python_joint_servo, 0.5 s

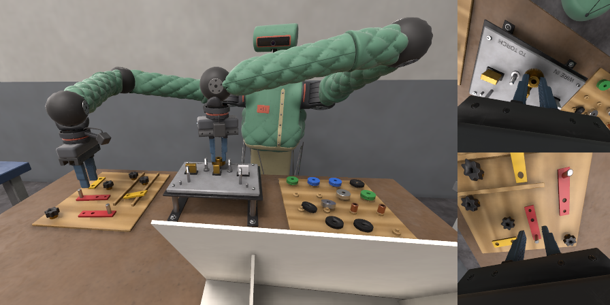R joints 110 56 -112 86 101 -85 -79, 857 -484 65, 0 0 -100, 96 27 0, 32. L joints 114 15 -107 96 -68 77 -81, 726 -128 115, 0 -1 -100, -40 92 0, 21. Torso joints 532. Camera 1300 44 376, -90 -22 -38, -23 97 -1
right.servo_j([1.921, 0.982, -1.957, 1.497, 1.760, -1.485, -1.374])
right.gripper.move(0.032)
left.servo_j([1.993, 0.255, -1.868, 1.681, -1.182, 1.348, -1.410])
left.gripper.move(0.021)
torso.move(0.532)

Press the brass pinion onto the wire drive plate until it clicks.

left.servo_j([1.984, 0.255, -1.872, 1.684, -1.192, 1.341, -1.407])
left.gripper.move(0.000)
